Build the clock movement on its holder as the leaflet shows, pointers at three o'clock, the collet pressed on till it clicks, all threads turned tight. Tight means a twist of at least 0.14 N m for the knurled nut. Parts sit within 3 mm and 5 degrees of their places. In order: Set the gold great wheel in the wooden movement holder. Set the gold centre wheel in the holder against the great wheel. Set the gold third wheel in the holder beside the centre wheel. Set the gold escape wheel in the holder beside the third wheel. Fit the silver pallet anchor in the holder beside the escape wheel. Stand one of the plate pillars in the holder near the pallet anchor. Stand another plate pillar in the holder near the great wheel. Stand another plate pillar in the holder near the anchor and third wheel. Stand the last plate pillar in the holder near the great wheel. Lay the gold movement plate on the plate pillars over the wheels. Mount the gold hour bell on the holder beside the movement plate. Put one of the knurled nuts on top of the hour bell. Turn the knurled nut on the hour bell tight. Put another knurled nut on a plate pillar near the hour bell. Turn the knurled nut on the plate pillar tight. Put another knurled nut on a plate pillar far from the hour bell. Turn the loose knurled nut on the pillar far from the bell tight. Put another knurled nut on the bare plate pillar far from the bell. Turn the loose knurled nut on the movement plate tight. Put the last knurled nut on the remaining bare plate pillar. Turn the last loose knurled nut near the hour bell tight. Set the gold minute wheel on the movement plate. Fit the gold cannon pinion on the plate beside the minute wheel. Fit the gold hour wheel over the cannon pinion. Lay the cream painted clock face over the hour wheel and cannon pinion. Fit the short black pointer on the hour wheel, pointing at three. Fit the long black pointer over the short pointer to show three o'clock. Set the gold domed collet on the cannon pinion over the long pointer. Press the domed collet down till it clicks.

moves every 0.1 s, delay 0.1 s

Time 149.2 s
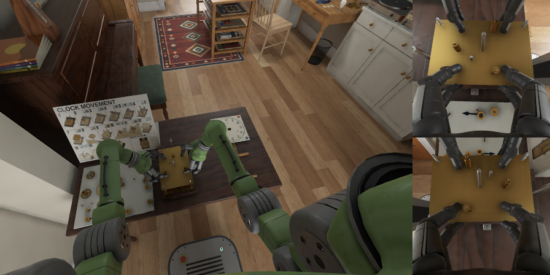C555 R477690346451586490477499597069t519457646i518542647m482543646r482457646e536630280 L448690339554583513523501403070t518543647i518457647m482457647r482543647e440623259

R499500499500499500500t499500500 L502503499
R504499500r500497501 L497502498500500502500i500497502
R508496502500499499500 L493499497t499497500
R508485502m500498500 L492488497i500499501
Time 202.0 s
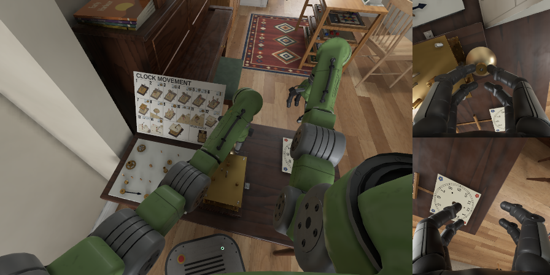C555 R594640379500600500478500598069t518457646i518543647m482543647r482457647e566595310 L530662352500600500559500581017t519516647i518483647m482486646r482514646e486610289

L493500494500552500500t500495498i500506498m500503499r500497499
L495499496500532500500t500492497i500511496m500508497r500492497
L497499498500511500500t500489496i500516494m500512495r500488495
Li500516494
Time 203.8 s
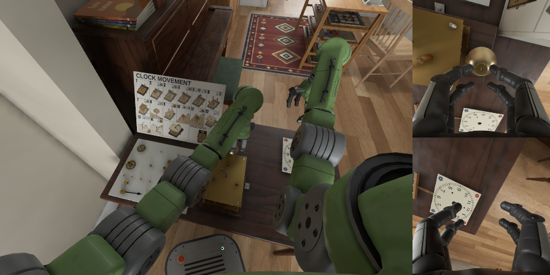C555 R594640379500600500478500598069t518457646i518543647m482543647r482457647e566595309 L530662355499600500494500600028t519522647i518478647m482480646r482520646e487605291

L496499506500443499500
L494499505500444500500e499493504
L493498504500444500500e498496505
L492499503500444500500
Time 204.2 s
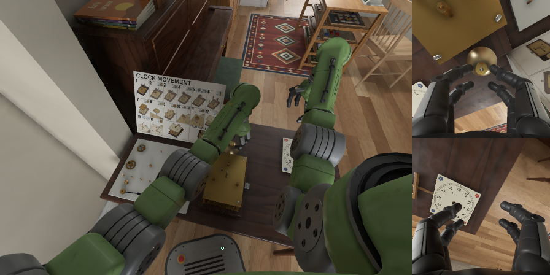C555 R594640379500600500478500598069t518457646i518543647m482543647r482457647e566595309 L529662358500600499421501561028t519522647i518478647m482478647r482522647e486601293

L491499501500444500500
L490499499500444500500
L490499497500444500500
L491499496500443500500
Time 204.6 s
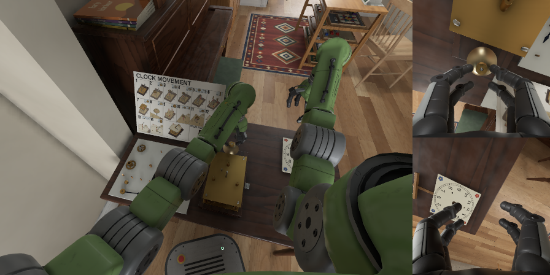C555 R594640379500600500478500598069t518457646i518543647m482543647r482457647e566595309 L525662359501600500402501482028t519522647i518478647m482478647r482522647e484600293

L492499494500443500500
L493499493500444500500
L494500491500444500500
L495500490500444500500e497499495
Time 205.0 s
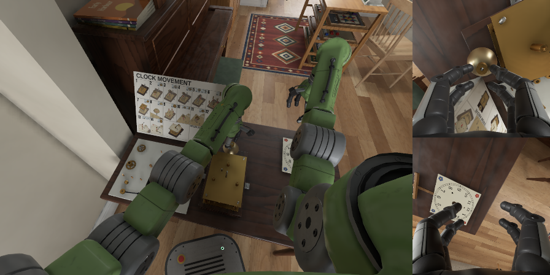C555 R594640379500600500478500598069t518457646i518543647m482543647r482457647e566595310 L522662357500600500448501414028t519522647i518478647m482478647r482522647e482599291

L497499490500443500500e499504495
L500499490500443500500e500503496
L502499490499444500500e501500496
L503499491500444500500
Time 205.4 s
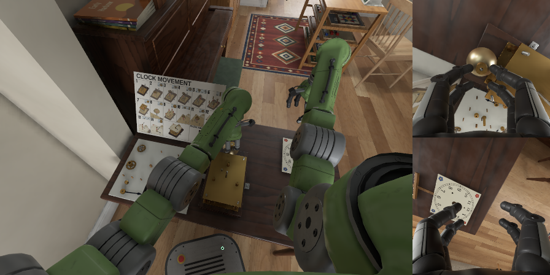C555 R594640380500600500478500598069t518457646i518543647m482543647r482457647e566596310 L522663353500600500530500405028t519522647i518478647m482478647r482522647e481600287

L504499492500443500500e503500498
L505500493500447500500e503503499
L503499496500467500500e503501501
hold
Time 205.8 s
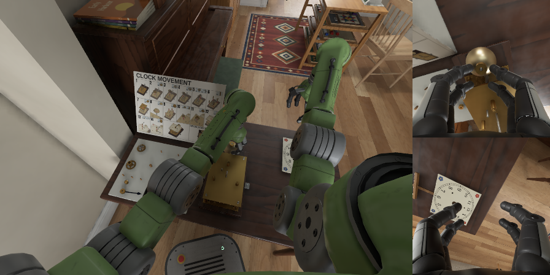C555 R594640379500600500478500598069t518457646i518543647m482543647r482457647e566595310 L524662351500600500589500453028t519522647i518478647m482478647r482522647e481600286

L499499498500498500500
hold
hold
L499500499500501500500t500497500i500504500m500503500r500497500
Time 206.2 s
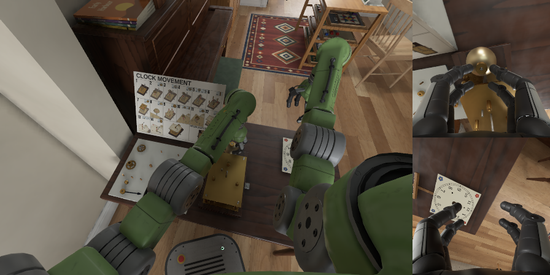C555 R594640379500600500478500598069t518457646i518543647m482543647r482457647e566595310 L524662351500600500591500458028t519522647i518478647m482478647r482522647e482599286

L499501499t500495500i500506500m500505500r500495500
Lt500495500i500506500m500505500r500495500
L499500499500504500500t500497499i500506498m500505499r500495499
L496499500500523500500t500486494i500520491m500520492r500481492
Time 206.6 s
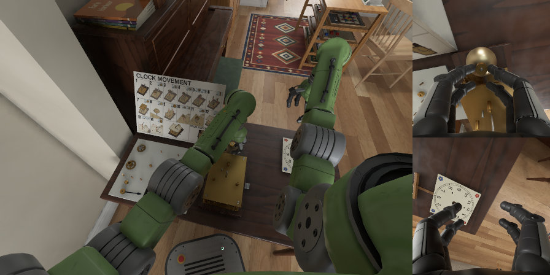C555 R594640379500600500478500598069t518457646i518543647m482543647r482457647e566595310 L524662351500600500590500456019t519517647i518483647m482483647r482517647e482600286

L494499503500544499500t500477488i500534481m500532482r500468482
L494499505500554499500t499475487i500537479m500530482r500470482
L495498506500556500500t499477488i500534481m500522487r500478487
L497499506501557500500t500478490i500532483m500520489r500481489
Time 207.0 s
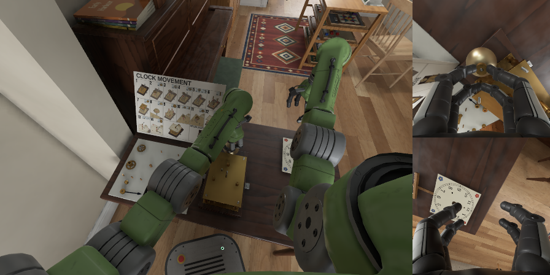C555 R594640379500600500478500598069t518457646i518543647m482543647r482457647e566595310 L522663353500600500546500411014t518515645i518485646m482495642r482505641e481601287

L498499507501557500500t500479491i500530485m500518491r500482491
L500498507500556500500t500480491i500529485m500517491r500483491
L502498507500556500500t500482492i500528486m500516492r500485492
L504499506500557499500t500484493i500525489m500513494r500487494
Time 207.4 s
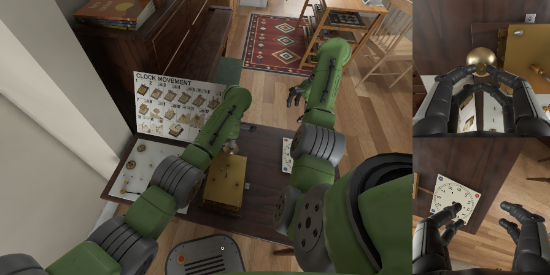C555 R594640379500600500478500598069t518457646i518543647m482543647r482457647e566595310 L522663356500600500464500407014t518515646i518485646m482495642r482505642e482603290

L505499505500556499500t500486494i500522490m500510495r500490495
L506498503500556500500t500487495i500520492m500509496r500492497
L507499502501556500500t500488495i500519492m500507496r500493497
L508499500501556500500i500517493m500506497r500494497
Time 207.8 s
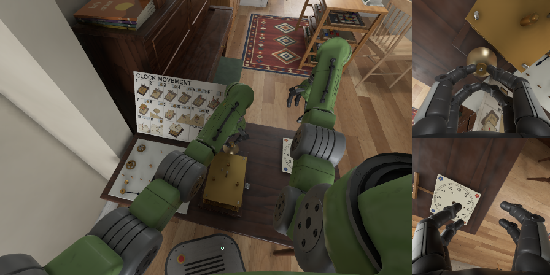C555 R594640379500600500478500598069t518457646i518543647m482543647r482457647e566595309 L525663359500600499406500465015t518516646i518484646m482494643r482506643e484602293

L508499498500557500500t500490496i500515494m500504498r500496498
L507499497500557500500i499514495m500503499r500497499
L507499495500556499500t500491497
L506499493500556499500
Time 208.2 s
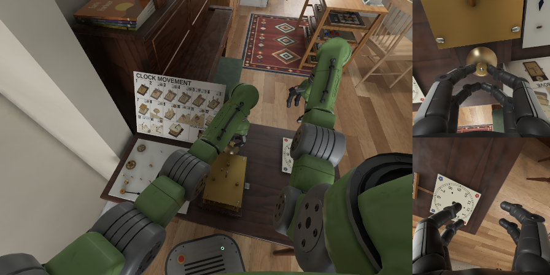C555 R594640379500600500478500598069t518457646i518543647m482543647r482457647e566595309 L528663359500600500412500547016t518516646i518484647m482494643r482506643e486603294

L505499492500556500500i499514495
L503499491500556500500t500491497i499513495m500502499r500498499
L502499490500556500500t500492497i499511496m500501500r500499500
L500499490500556500500t500493497i499510496m500499500r500501500
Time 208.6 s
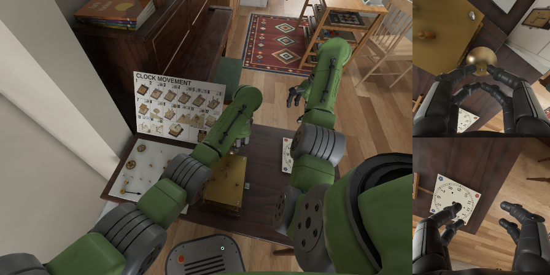C555 R594640379500600500478500598069t518457646i518543647m482543647r482457647e566595309 L530663356500600499476500597016t519516647i518484647m482493643r482507643e487605292

L498499490500556500500t500494498i499509497
L496499490500556500500i499509497m500499500r500501500
L495499491500557500500t500493498i499510497m500501500r500499500
L493500492500557500500t500492497i499512496m500502499r500498499
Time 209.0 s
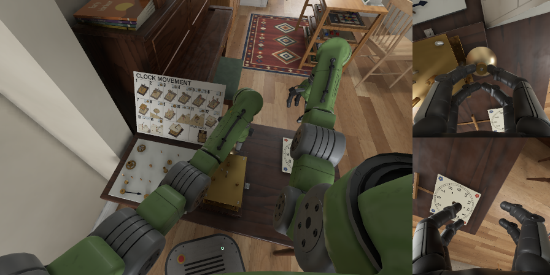C555 R594640379500600500478500598069t518457646i518543647m482543647r482457647e566595309 L530663352500600500556500583016t519516647i518484647m482492643r482508643e486610289

L493499494500552500500i499512496
L495499496500533500500t500494497i499510496m500501500r500500501
Lt500495498i499509497m500499501r500502501
Li499508497m500498501
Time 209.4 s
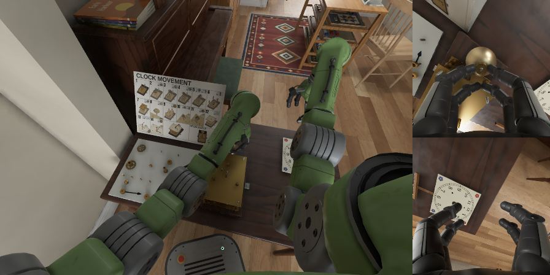C555 R594640379500600500478500598069t518457646i518543647m482543647r482457647e566595310 L528663351500600500593500536016t519516646i518484647m482493643r482508644e485613287

Lt500493497i499511496m500501499r500499499
Lt500495498i499508497m500501499
L499498499t500498500i500503499m500501500r500499500
L499497499t500501500i500499500m500499501r500501501
Lt500502500i500499500m500498501r500502501
L499498499500496500500t500502500i500498500m500497500r500503500
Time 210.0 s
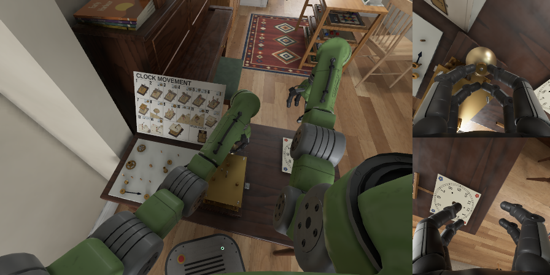C555 R594640379500600500478500598069t518457646i518543647m482543647r482457647e566595310 L528662351500600500593500536018t519517647i518483647m482492644r482508644e485613288

L502499500500477500500t500503500i500498500m500497500r500504500
L505499502500456500500t500504500i500496500m500492501r500508501
L505499504500446500500t500503500m500491502r500509502
L504499506500444500500m500491502r500508502
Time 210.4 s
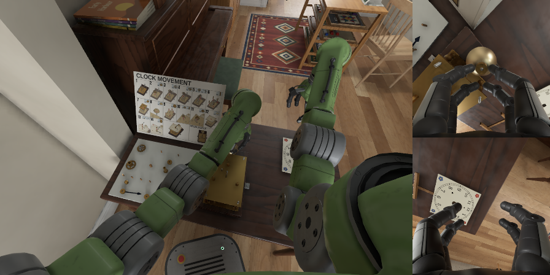C555 R594640379500600500478500598069t518457646i518543647m482543647r482457647e566595310 L529662351500600500576501565025t519520647i518480647m482488644r482513644e485611289

L502499507500443500500r500505501
L501498507501443500500m500496501r500503501
L499499507501444500500
L497499507501444499500
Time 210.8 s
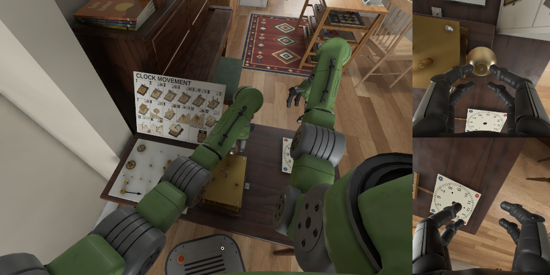C555 R594640379500600500478500598069t518457646i518543647m482543647r482457647e566595309 L530662355499600499502501600028t519522647i518478647m482479646r482520646e487605291

L495499506500444500500r500501500
L494499505500444500500
L493498504500443500500
L492499502501443500500
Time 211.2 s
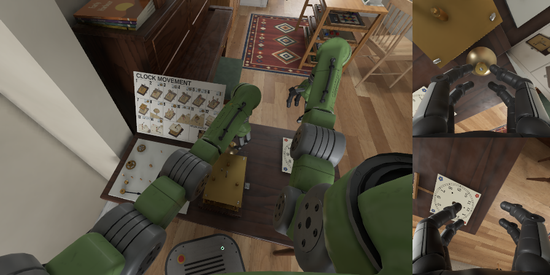C555 R594640379500600500478500598069t518457646i518543647m482543647r482457647e566595309 L529662358500600500427500568028t519522647i518478647m482478647r482522647e487601293

L491499500501444500500
L490499499500444500500
L490499497500444500500
L491499495500444500500
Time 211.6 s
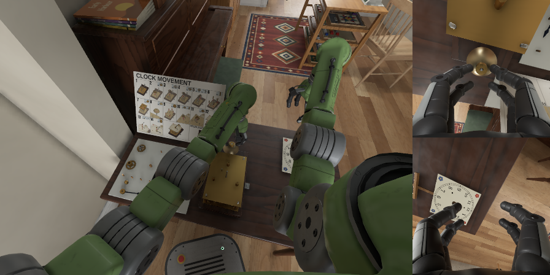C555 R594640379500600500478500598069t518457646i518543647m482543647r482457647e566595309 L525662359500600500400500490028t519522647i518478647m482478647r482522647e485599293

L492499494500444500500
L493499493500443500500
L494499491500443500500
L496499490500444500500
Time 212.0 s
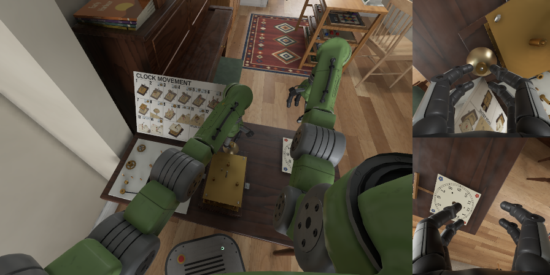C555 R594640379500600500478500598069t518457646i518543647m482543647r482457647e566595310 L522662357500600500442500419028t519522647i518478647m482478647r482522647e482597291

L498499490500444500500
L500499490500444500500
L501499490500443500500
L503499491500443500500
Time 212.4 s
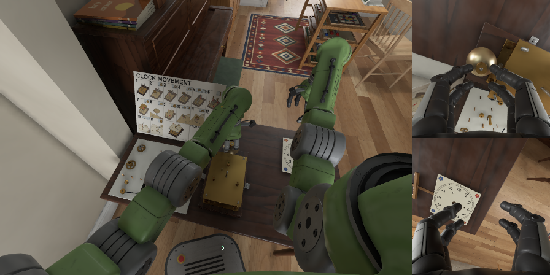C555 R594640379500600500478500598069t518457646i518543647m482543647r482457647e566595310 L522662354500600500522500402028t519522647i518478647m482478647r482522647e481593288

L505499492500444500500
L505499494500448500500
L502500496500467500500
hold
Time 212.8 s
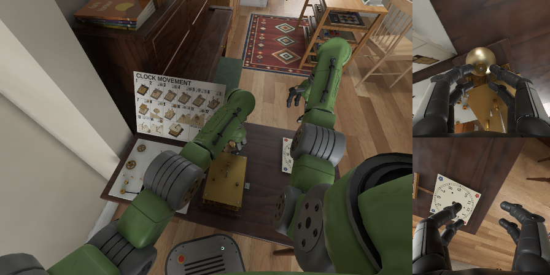C555 R594640379500600500478500598069t518457646i518543647m482543647r482457647e566595310 L524662351500600500586500450028t519522647i518478647m482478647r482522647e482591286

L500499498500498500500
Le500526499
Le499526499
hold
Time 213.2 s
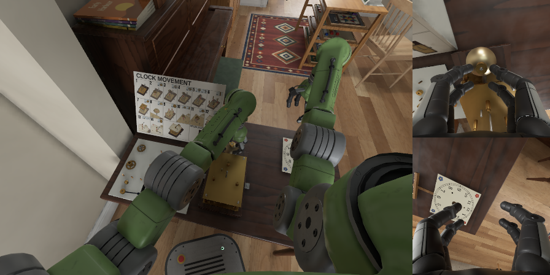C555 R594640379500600500478500598069t518457646i518543647m482543647r482457647e566595310 L524662351500600500591500459028t519522647i518478647m482478647r482522647e482591286

hold
L499500499t499497500i500504499m500503500r500497500e500504501
L498501499t499495500i500506499m500505500r500495500
Lt500495500i500506500m500505500r500495500
L499499499501504500500t500498500i500502500m500502500r500498500
